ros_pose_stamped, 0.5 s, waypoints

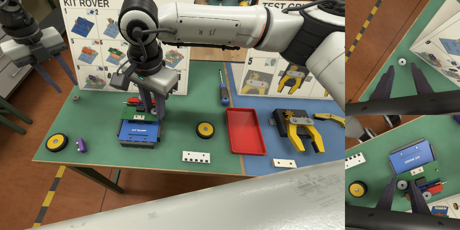R 421 -17 80, 0 -1 -100, 71 70 0, 33. L 590 262 79, 0 0 -100, 49 -87 0, 43. Base. Head -11 56. Camera 140 -14 468, 55 -11 -83, -20 -98 0
right_pose: {position: {x: 0.4208, y: -0.0172, z: 0.0797}, orientation: {x: 0.388, y: 0.922, z: -0.002, w: 0.002}}
right_gripper: {position: 0.0328}
left_pose: {position: {x: 0.5901, y: 0.2616, z: 0.0790}, orientation: {x: 0.967, y: 0.255, z: 0.000, w: 0.001}}
left_gripper: {position: 0.0429}
base: {forward: 0.0000, left: 0.0000, turn_left: 0.000}
head: {pan: -0.200, tilt: 0.977}

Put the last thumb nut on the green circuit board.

right_pose: {position: {x: 0.4206, y: -0.0173, z: 0.0798}, orientation: {x: -0.114, y: 0.993, z: 0.000, w: 0.003}}
